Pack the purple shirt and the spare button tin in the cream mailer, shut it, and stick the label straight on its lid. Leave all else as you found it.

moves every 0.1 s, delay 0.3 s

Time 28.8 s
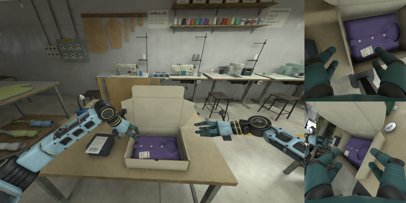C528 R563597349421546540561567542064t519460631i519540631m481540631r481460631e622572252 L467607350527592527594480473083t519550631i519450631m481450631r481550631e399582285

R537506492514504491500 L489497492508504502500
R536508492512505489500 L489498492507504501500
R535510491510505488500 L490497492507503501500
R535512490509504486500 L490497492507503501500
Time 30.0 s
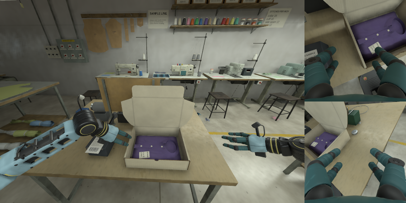C528 R600607342446553565583522551064t519460631i519540631m481540631r481460631e627561231 L458605344528584547590494458083t519550631i519450631m481450631r481550631e385579271

R529519480492503483500 L493497493506503501500
R519513486494502488500 L495498495
R510507492
hold
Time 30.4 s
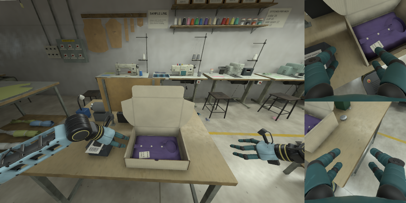C528 R611615336461566564588507547064t519460631i519540631m481540631r481460631e627557227 L455603341528581552589498454083t519550631i519450631m481450631r481550631e381577266

R501500498
hold
hold
hold
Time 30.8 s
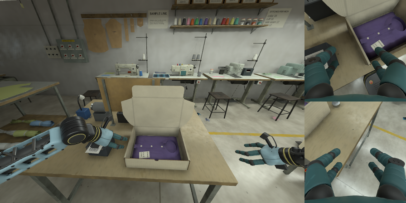C528 R617619333469573561589500545064t519460631i519540631m481540631r481460631e627555226 L454603341529579554588500453083t519550631i519450631m481450631r481550631e380576264

hold
B499497503
B498492509
B496485516
B493478523
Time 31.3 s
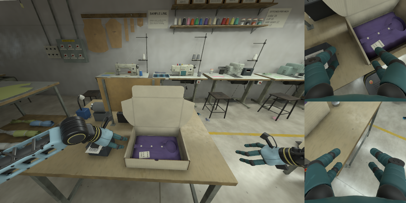C528 R617619333469573561589500545064t519460631i519540631m481540631r481460631e627555226 L454603341529579554588500453083t519550631i519450631m481450631r481550631e380576263

B491472530
B490466537
B489459544
B488454549
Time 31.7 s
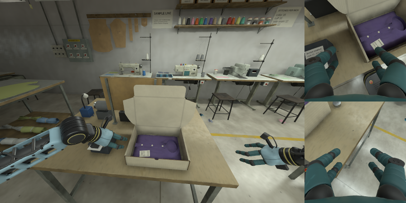C528 R617618332469573561589500545064t519460631i519540631m481540631r481460631e628555226 L454603340529579554588500453083t519550631i519450631m481450631r481550631e381576263

B487449554
B486445559
B485441564
B484437567
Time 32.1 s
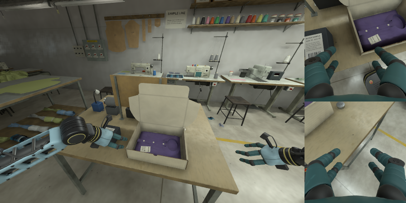C528 R617618333469573561589500545064t519460631i519540631m481540631r481460631e628555226 L454603341529579554588500453083t519550631i519450631m481450631r481550631e380576263

B483434570
B483433572
B483432573
B483431573
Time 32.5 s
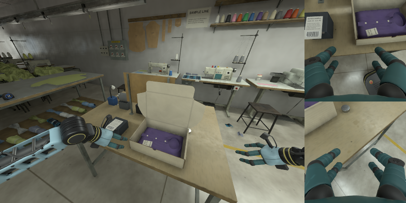C528 R617618333469573561589500545064t519460631i519540631m481540631r481460631e628555226 L454603341529579554588500453083t519550631i519450631m481450631r481550631e380576264

B483430574
B483431573
B484433571
B484436569
